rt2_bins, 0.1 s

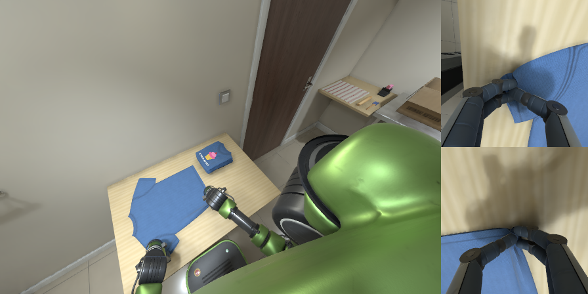R 366 -140 877, -1 0 -100, -100 4 1, 0, tips 0 -5 138, 12 8 142, -12 8 142. L 271 167 877, 0 0 -100, 100 10 0, 0, tips 0 1 135, 12 -5 140, -12 -6 140. Base. Camera 96 -38 1737, 54 -32 -78, -50 -86 0

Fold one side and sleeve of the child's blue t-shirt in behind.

0 129 128 128 128 128 128 255 128 127 130 128 128 128 128 128 128 128 128 128 128 128 128 255 128 130 131 128 126 129 128 127 130 128 128 128
